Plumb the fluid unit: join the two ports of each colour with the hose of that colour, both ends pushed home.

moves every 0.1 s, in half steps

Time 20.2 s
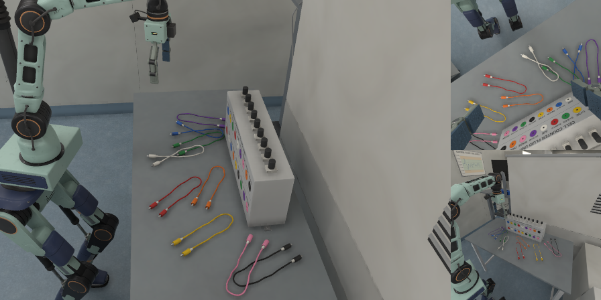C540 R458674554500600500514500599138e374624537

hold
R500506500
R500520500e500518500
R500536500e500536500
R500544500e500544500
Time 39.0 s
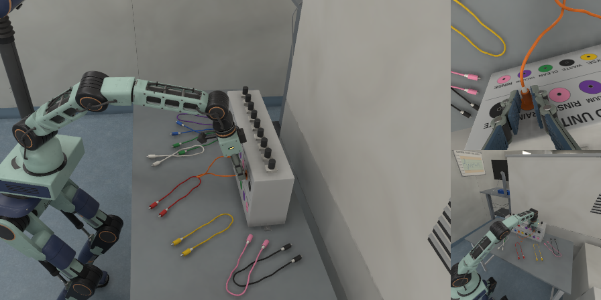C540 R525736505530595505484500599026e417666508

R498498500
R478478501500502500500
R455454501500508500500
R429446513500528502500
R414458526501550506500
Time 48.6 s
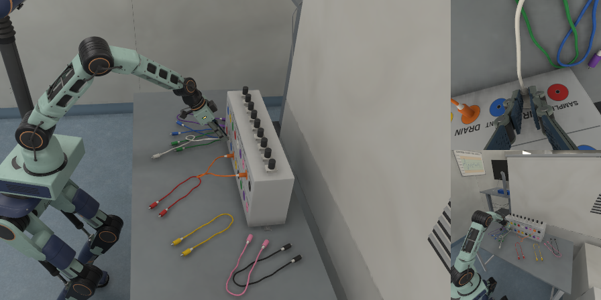C540 R512762585554584508484500599014e411656540

R500498500
hold
R498498500
R479474496498502500500
R457448491498510502500
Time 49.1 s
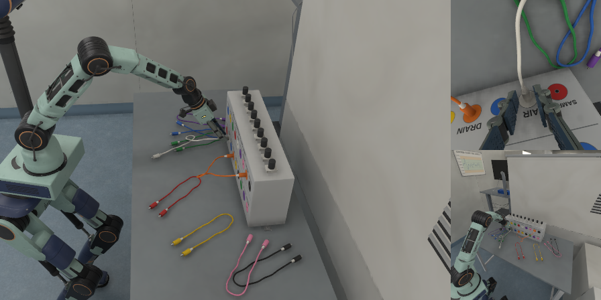C540 R511759584553585508485500599029e409654539

R440434486500530508500
R431432484501550514500
R434442485502564518500
R440452486502570520500e486494521
R446460485504572522500
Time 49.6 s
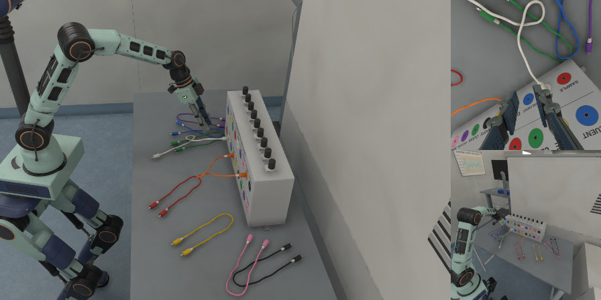C540 R494743581541590488530499595029e397646544

R444460485508574519500
R444464485510574516500
R444472487509572514500
R446482485510572510500
R446492487509574506500
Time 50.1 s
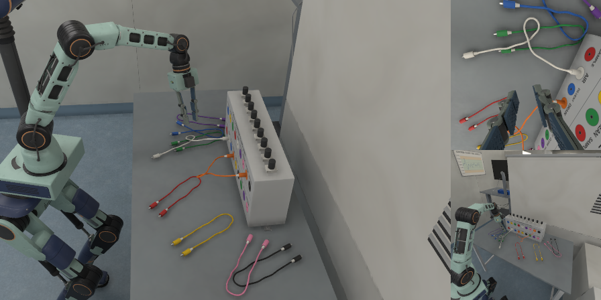C540 R479734577516596477584499555029e396646546

R448502486505576505500
R450514486503574504500
R450526486500572502500
R450534486498574502500
R452544487496574503500
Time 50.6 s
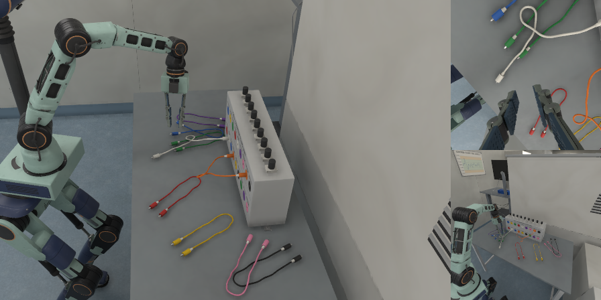C540 R466738573499597475600500495029e394645548

R452550487496574501500
R452552486495574503500
R452554487495572503500e516508499
R459564488495564505500
R465568491497554505500
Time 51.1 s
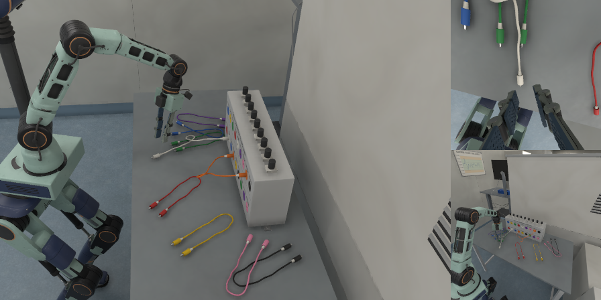C540 R452754569479595479570500429029e397647549

R479566496498534502500
R491556498500516500500
R498532498
Re500502508
hold
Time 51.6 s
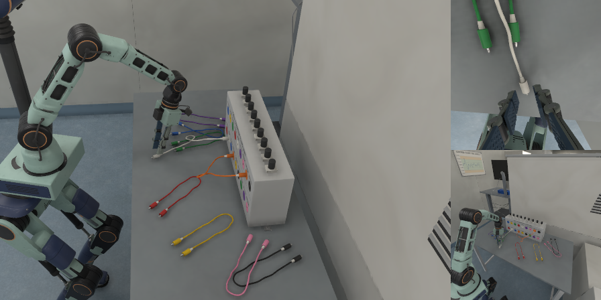C540 R449766569474595482558500418029e401650551

hold
R500510500
R500524500e505506513
R500532500e507510523
R500532502e507510525
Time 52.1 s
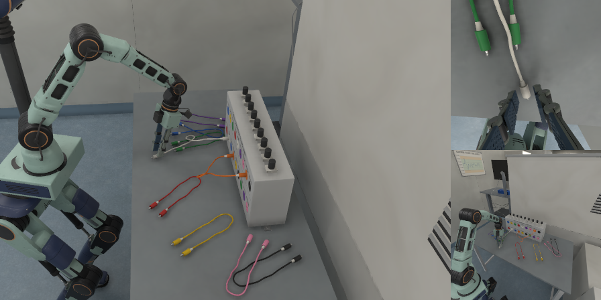C540 R449770569474595482558500418029e402651554

R500524502e504508520
R500516500e501506514
R500508500
hold
hold
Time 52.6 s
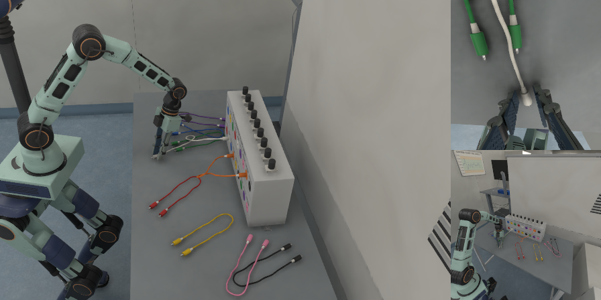C540 R449773569475595482558500418029e402652557

R500502500500500500479
hold
hold
R500500500500500500500
R500500500
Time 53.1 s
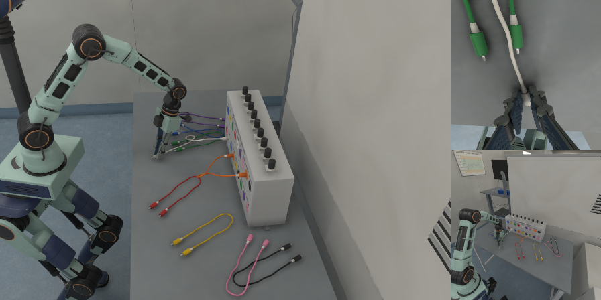C540 R449774569475595482558500418014e402652557

hold
hold
hold
R504466499500496500500
R507432496500488498500
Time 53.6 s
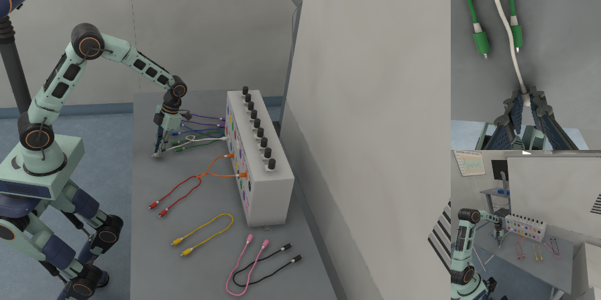C540 R450769569475595481560500420014e401652556

R520414488502468498500
R531418481502446500500
R540430477502434500500
R542444477504428497500
R545450478504426497500
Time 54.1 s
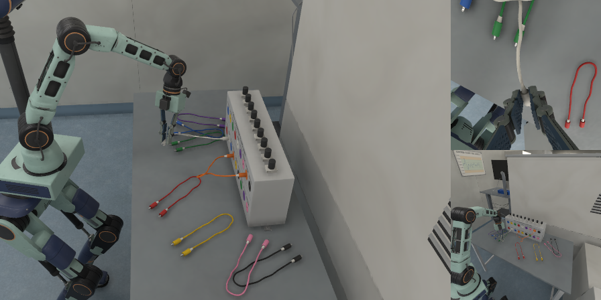C540 R459749563490596475593500464014e393645551

R546450476504426497500
R545450478504428499500
R544450476504428499500
R545456478504428499500
R546460478504426501500
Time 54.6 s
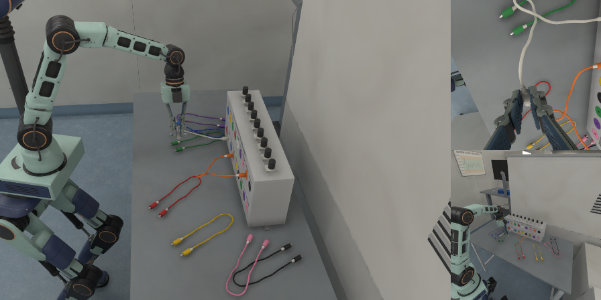C540 R470737558506597477597500524014e388642545

R548466478502426502500
R550474475500428500500
R552482475500428498500
R556490474499426496500
R558500474497426495500
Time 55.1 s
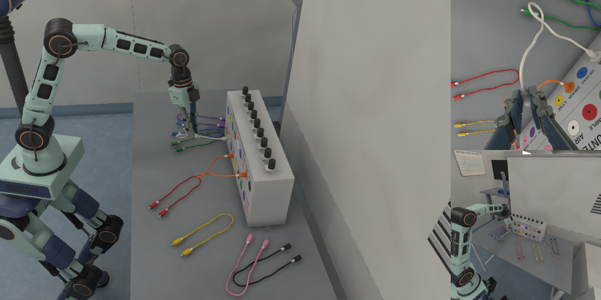C540 R486731550521597488553500585014e388641539

R560508473497426495500
R560514473498428492500
R564516472498428492500
R569516479498438492500
R577516488501452494500e557536461
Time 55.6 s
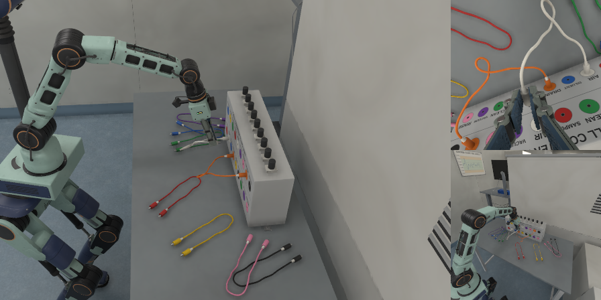C540 R504735544529596502494500600014e397646531

R571514497501470496500
R556510503500486498500
R530504506
R511502502500500498500
hold
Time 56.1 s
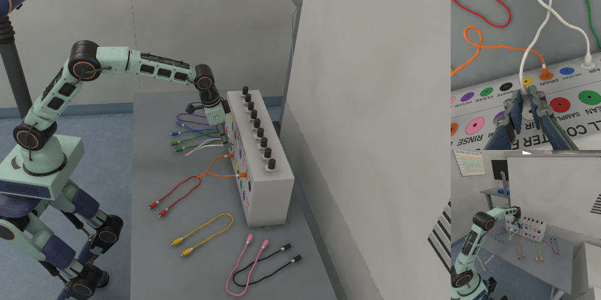C540 R514737544530595505484500599014e407653527

hold
hold
R505498503
R511498504
R515500503
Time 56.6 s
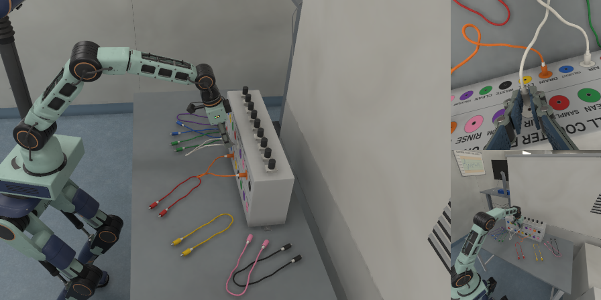C540 R515737545530595505484500599014e408653528

R517500503
R519500502
R521500504500500498500
R526498507501500496500
R532498508502500491500
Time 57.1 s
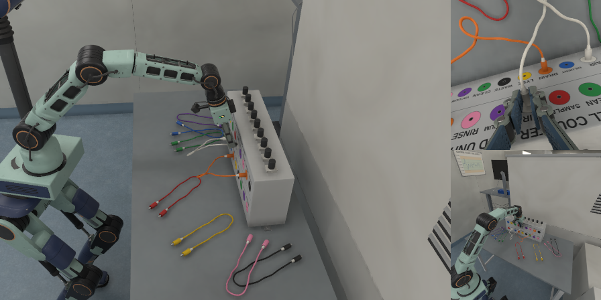C540 R518737545529595505485500599014e412657528

R540498508502500489500
R547498509501500487500
R540496508501498487500
R539496508
R526498507502500491500
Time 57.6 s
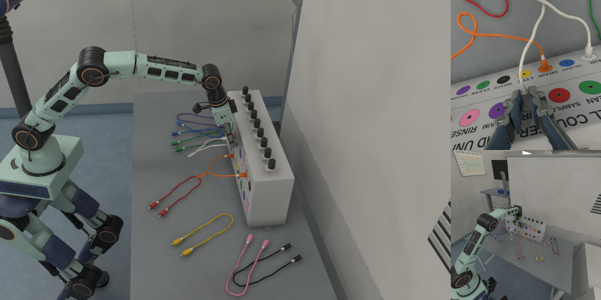C540 R519737545530595505484500599014e414658528

R511498504501500496500
R500498502
R494498501500500498500
R494498501500500500500
hold
hold
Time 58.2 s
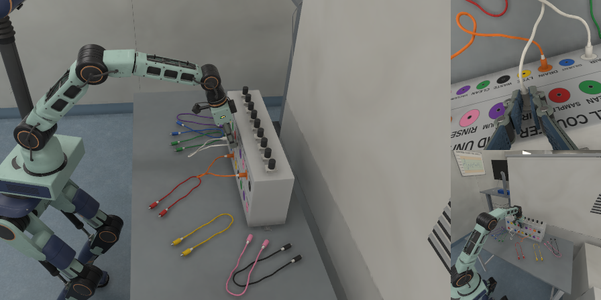C540 R519737545531595505484500599014e412656528

R496498501500500502515
R498500502
R500500502
R498496500
R479476496500502500500
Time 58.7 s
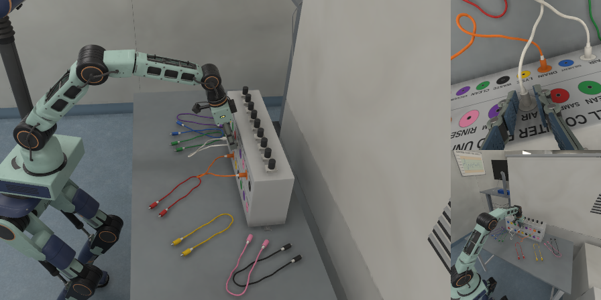C540 R519737545530595505484500599029e412656528

R456454497500508500500
R434448508500528502500
R424460518499550504500
R424476528499564506500
R431492531502568508500
